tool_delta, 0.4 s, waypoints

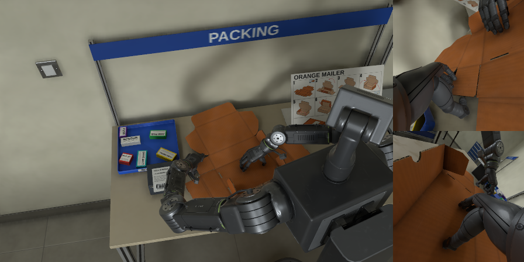R 185 1314 902, -2 100 1, -97 -2 -24, 81, tips 12 -8 103, 18 87 105, 4 89 105, -10 90 102, -23 88 86. L -55 1321 916, 14 96 24, -47 28 -84, 28, tips 12 -11 90, 13 -68 91, 5 -36 62, -8 -34 55, -18 -33 50. Base. Camera 1327, -4 76 65, 100 5 0

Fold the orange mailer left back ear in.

R502498510502502500500t503501500i501502500m499504501r500500500l500499500 L503495503500500500501t500500500i500500500m500500499l500500500 B500500500
